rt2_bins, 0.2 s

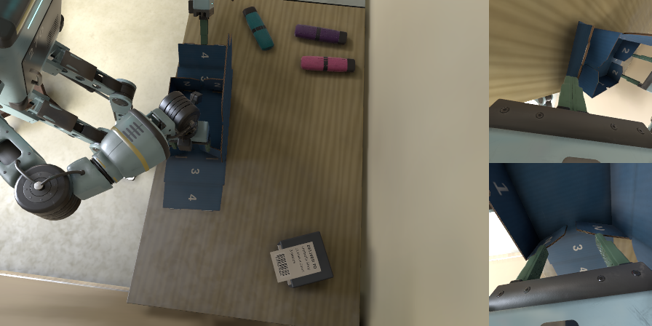R 537 -189 82, -2 -1 -100, 99 13 -2, 83. L 486 163 83, 9 -68 -73, 11 -72 69, 0. Base. Camera 757 -500 986, -7 31 -95, 98 21 0

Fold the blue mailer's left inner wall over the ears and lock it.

0 127 128 127 129 128 128 77 131 106 130 104 126 129 169 128 128 128
